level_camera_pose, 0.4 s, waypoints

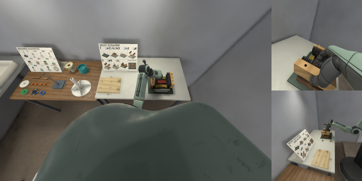R 187 739 545, 1 95 30, 100 -2 4, 50, tips 20 20 149, 27 90 150, 5 89 150, -16 87 146. Base. Camera 890, 0 89 46, 100 0 0
R547685386501595530600498504050t500500500i500500500m500500500r500500500 B500500500

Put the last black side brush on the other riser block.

R547692386501595531600498504035t501537490i500480495m501489497r500494498
